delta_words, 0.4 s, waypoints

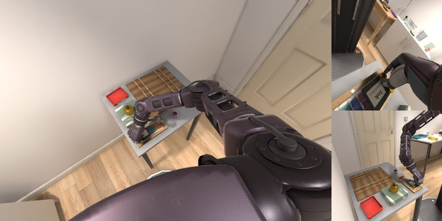R -129 682 218, 0 100 0, -52 0 -86, 7, tips 13 25 104, 13 52 105, 6 36 62, -8 33 55, -18 33 50. Base. Head -22 61. Camera 1507, 0 87 49, 100 0 0

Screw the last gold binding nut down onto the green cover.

R down 1 cw 23 tipright 1 close 7t501506499i501494498m500500495r500500496l501500497 B500500500
